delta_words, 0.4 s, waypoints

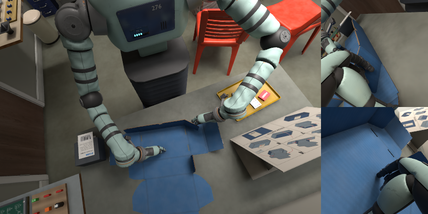R -112 792 77, 1 100 -1, 99 -1 17, 60, tips 13 -11 102, 10 86 104, 5 37 63. L 114 761 212, -7 100 -1, 98 7 17, 51, tips 19 5 103, 13 -81 104, 5 -37 62. Base. Camera 803, -10 93 37, 99 11 0

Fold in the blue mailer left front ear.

R left 3 down 15 away 2 tipleft 1 close 15t503505501i505487503m500500500 L left 37 up 8 near 27 tipaway 0 open 6t494502501i501493500m500500501 B500500500
